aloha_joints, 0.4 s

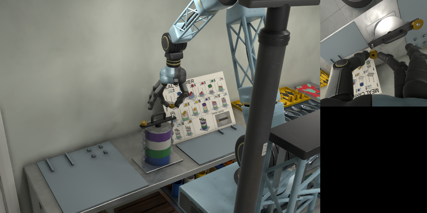R joints 7 20 0 111 0 49 -66, 641 -74 276, -1 0 -100, 52 86 0, 21, tips 0 -24 175, 30 95 176, 0 20 177, -30 95 176. Torso joints 553. Base. Camera -506 774 972, 74 -50 -45, -56 -83 2
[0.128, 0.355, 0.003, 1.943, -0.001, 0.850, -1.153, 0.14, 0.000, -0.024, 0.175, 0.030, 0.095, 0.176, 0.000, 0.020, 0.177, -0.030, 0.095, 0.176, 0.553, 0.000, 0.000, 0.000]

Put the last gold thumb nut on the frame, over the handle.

[0.114, 0.359, -0.003, 1.964, -0.019, 0.836, -1.131, 0.04, 0.000, -0.015, 0.172, 0.030, 0.094, 0.176, 0.000, 0.009, 0.173, -0.030, 0.094, 0.176, 0.553, 0.000, 0.000, 0.000]
